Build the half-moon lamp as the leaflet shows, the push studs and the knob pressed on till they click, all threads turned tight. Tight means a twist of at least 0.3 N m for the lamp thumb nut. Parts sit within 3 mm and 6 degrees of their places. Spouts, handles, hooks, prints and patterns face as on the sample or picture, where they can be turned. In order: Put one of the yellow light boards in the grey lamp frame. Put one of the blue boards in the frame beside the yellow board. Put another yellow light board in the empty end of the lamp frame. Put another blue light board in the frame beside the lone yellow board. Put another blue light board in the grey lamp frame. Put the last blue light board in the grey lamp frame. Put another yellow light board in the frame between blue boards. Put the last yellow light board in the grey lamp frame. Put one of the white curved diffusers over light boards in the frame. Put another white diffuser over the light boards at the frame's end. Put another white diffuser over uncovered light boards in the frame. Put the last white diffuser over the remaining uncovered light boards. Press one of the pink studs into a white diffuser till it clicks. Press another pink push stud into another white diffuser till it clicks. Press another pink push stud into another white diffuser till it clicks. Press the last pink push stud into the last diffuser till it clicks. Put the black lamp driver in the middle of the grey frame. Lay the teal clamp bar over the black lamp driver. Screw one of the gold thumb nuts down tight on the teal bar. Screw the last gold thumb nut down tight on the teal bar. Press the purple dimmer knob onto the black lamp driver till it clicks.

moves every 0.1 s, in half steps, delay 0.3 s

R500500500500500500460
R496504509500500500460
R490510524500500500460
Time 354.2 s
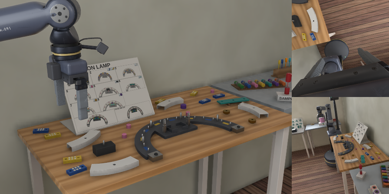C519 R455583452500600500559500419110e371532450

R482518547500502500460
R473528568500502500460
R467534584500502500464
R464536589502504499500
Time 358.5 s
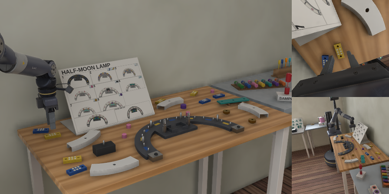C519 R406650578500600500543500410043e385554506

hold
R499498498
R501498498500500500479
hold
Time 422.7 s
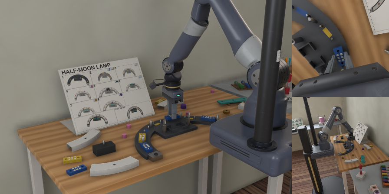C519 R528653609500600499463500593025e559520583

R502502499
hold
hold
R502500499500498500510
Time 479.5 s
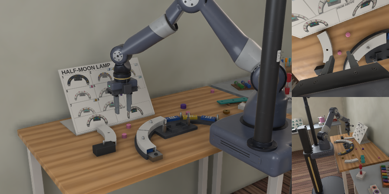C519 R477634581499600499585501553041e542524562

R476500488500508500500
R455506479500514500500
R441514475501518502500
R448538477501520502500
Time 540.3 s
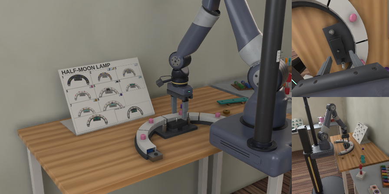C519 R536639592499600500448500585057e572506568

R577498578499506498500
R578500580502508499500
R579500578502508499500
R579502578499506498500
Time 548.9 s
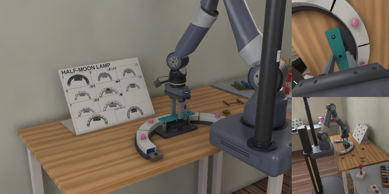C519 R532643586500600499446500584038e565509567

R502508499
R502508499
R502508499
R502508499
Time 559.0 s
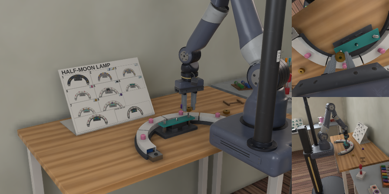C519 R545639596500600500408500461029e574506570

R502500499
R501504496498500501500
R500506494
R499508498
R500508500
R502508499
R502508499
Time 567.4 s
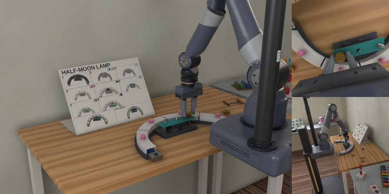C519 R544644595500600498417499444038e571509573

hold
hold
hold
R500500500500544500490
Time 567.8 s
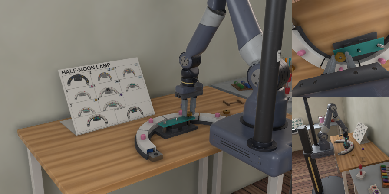C519 R544644595500600499417499444030e571509573

R500500500500586500500
R500500500500602500500
R500500500500604500500
R501500502500602500500
R501500502500600500500
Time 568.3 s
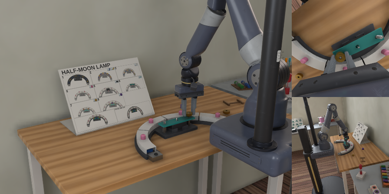C519 R544644595499600499402499482030e571508573

R501500502499604498500
R501500502499602498500
R500500500500602500500
R500500500500602500500
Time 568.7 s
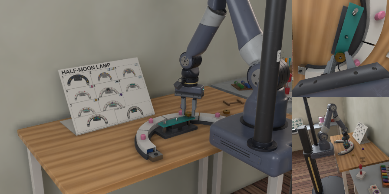C519 R544644595499600499418499557030e571508573

R500500500500602500500
R500500500500602500500
R501500502500602500500
R501500502500602500500
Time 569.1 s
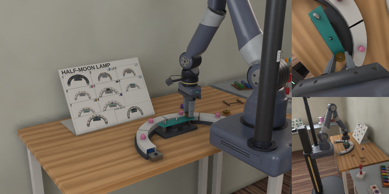C519 R544644595499600500482500598030e571508572

R501500502500602500500
R500500500500604500500
R500500500500602500500
R502500499500602500500
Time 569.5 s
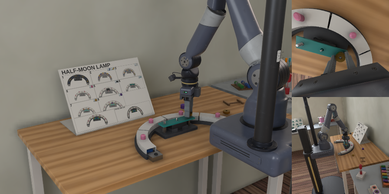C519 R544644595500600500556500583030e571509572

R502500501500600500500
R502500499500602500500
R502500499500604500500
R502500499500604500500
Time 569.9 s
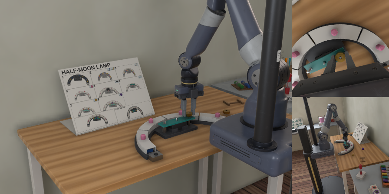C519 R544644595500600500598500520030e570509572

R502500499500604500500
R502500499500604500500
R502500499500602500500
R502500499499602498500
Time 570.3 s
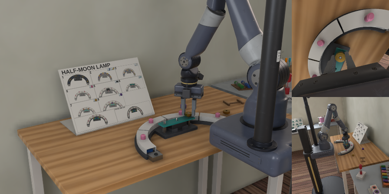C519 R544644595500600500584499445030e570509573

R502500499499602498500
R502500499500602500500
R500500500500602500500
R500500500500596500510
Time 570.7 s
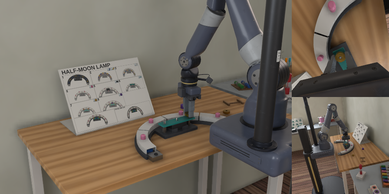C519 R544644595501600499521499402030e570509573

R500500500500560500508
R502500499500520500500
hold
hold
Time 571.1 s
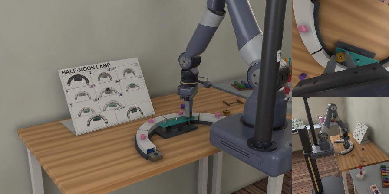C519 R544644595500600499451499413039e570509573

hold
R502498499500456500500
R502498499500412500500
R502498499500400500500
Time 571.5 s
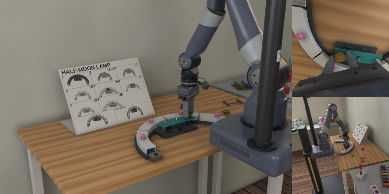C519 R544644595500600499448499414038e570509573

R502500499498398501500
R502500501498398501500
R502500501501398502500
R502498499501398502500
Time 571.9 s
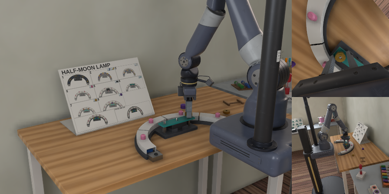C519 R544644595501600499517499401038e570509573

R500498500500396500500
R500500500500398500500
R502500499500398500500
R502500499500396500500
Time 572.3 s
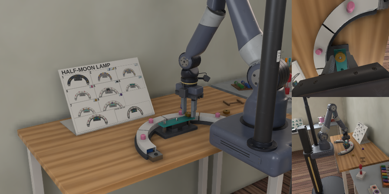C519 R544644595501600500581499441038e570509573

R502498499501398502500
R502500499499396502500
R502500499500398500500
R501498502500400500500
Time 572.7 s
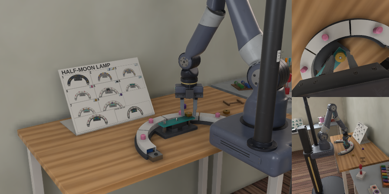C519 R544644595500600500599500515038e570509572

R500498500500396500500
R502500499500398500500
R502500499500398500500
R502500499500398500500
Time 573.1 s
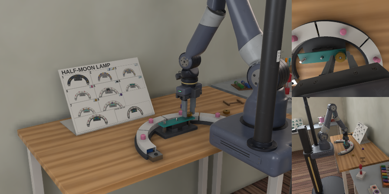C519 R544644595500600500559500580038e571509573

R502498499501396502500
R502498499501396502500
R502500499500396500500
R502500499500396500500
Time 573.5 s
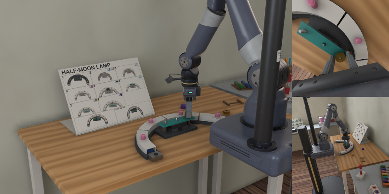C519 R544644595499600500486500599038e571509573

R502498499500398500500
R502498501500400500500
R501500502501398502500
R502500499501398502500
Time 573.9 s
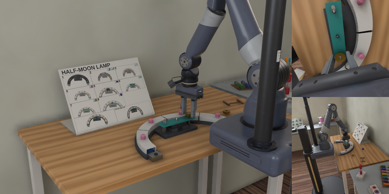C519 R544644595500600499420500560038e571509573

R502500499500396500500
R502498499500396500500
R502498499500404500500
R502500499500440500500
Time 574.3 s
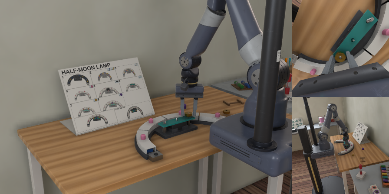C519 R544644595500600499401500487038e571509573

hold
hold
R502498499501500502485
hold
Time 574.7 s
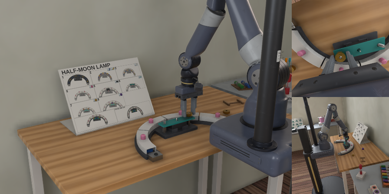C519 R544644595500600499417500444038e570509573

hold
hold
hold
hold
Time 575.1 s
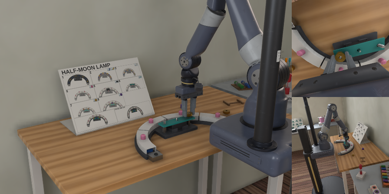C519 R544644595500600499417499444031e571509573

R502500499500544500490
R502500499500586500500
R502500499500600500500
R502500499500602500500
R502500499500604500500
R502500499498602499500
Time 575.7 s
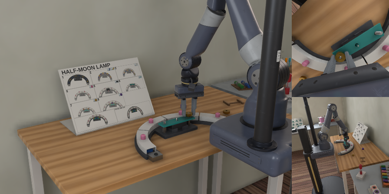C519 R544644595499600499400499492031e571509573

R502500499498602501500
R502500499500602500500
R500500500499604498500
R500500500499602498500
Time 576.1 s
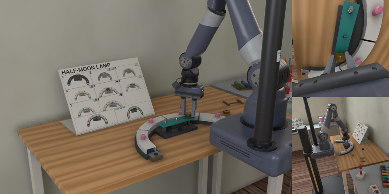C519 R544644595499600499423500564031e571509573

R500500500500602500500
R500500500500602500500
R501500502498602501500
R501500502498604501500
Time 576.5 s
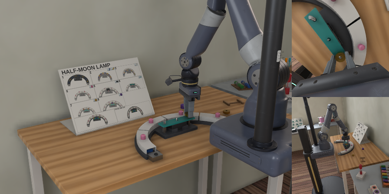C519 R544644595499600500491500600031e571509573

R501500502500602500500
R501500502500604500500
R502500501498604501500
R502500501500602500500
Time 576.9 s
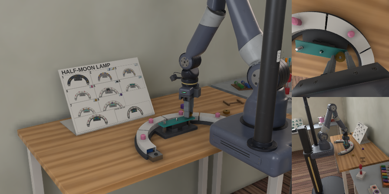C519 R544644595500600500563500578031e570509573

R502500501500602500500
R502500501500602500500
R502500501500602500500
R502500501500602500500
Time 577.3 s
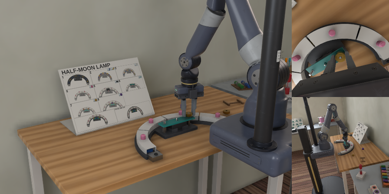C519 R544645595500600500599500510031e570509573

R502500501500602500500
R502500501500604500500
R502500501500602500500
R502500501499602498500
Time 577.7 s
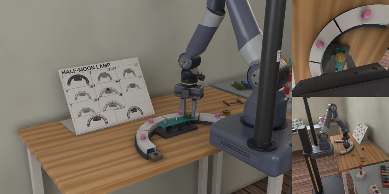C519 R544645595500600500578500437031e570509573

R502500501499602498500
R502500499500604500500
R502500499498604501500
R502500499498594501510
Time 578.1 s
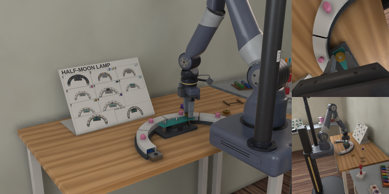C519 R544645595500600500512499401031e570509573

R502498499498558501507
R502498499498520501500
R502500501500504500500
hold
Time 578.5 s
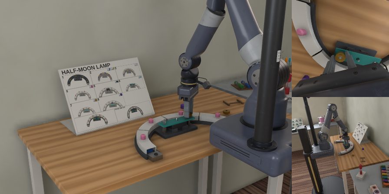C519 R544645595500600499450499413038e570509573

hold
hold
R500498500500454500500
R500498500500408500500
R502500499500392500500
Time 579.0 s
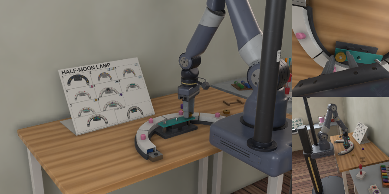C519 R544645595500600499449499414038e570509573

R502500499501390502500
R502498499499390502500
R502498499500390500500
R502500499500392500500
